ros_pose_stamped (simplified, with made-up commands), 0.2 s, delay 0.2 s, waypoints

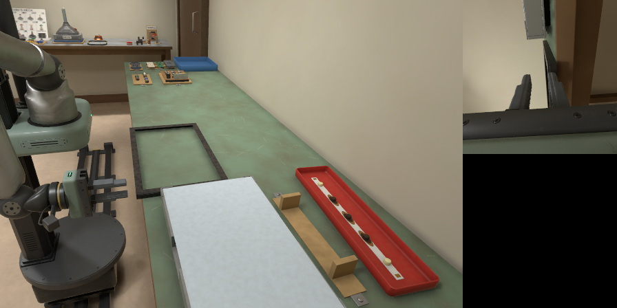R 242 -457 12, 100 -2 -1, -1 0 -100, 25. Base. Camera 271 -1108 461, 32 81 -48, 94 -33 6
pose: {position: {x: 0.2421, y: -0.4568, z: 0.0125}, orientation: {x: -0.497, y: 0.507, z: -0.503, w: 0.494}}
gripper: {position: 0.0245}
base: {forward: 0.0000, left: 0.0000, turn_left: 0.000}

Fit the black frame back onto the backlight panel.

pose: {position: {x: 0.2372, y: -0.3537, z: 0.0055}, orientation: {x: -0.499, y: 0.501, z: -0.500, w: 0.500}}
gripper: {position: 0.0251}
base: {forward: -0.0001, left: 0.0004, turn_left: 0.000}
